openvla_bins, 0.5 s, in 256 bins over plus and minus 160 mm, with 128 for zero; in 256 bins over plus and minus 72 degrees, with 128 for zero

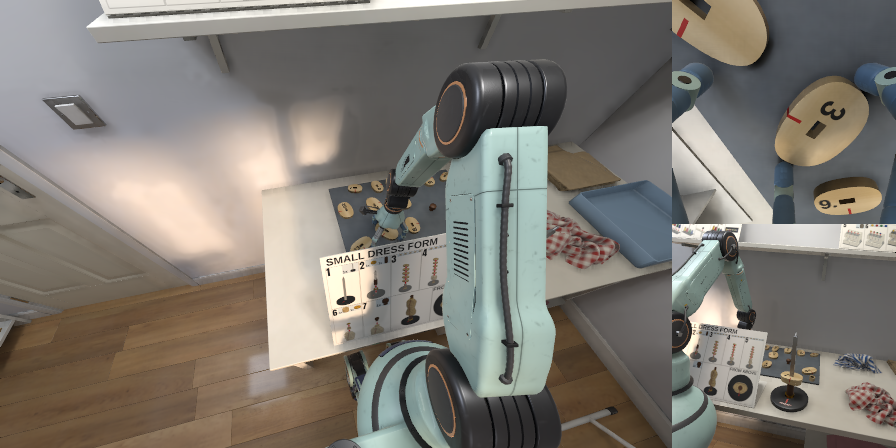R 172 39 817, -4 60 80, 63 -60 49, 110, tips 0 -63 147, 54 32 147, -55 32 147. Base. Camera 725, 0 -57 -82

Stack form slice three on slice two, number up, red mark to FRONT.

129 129 131 128 128 128 149 128 126 128 126 126 128 130 126 128 128 128 128
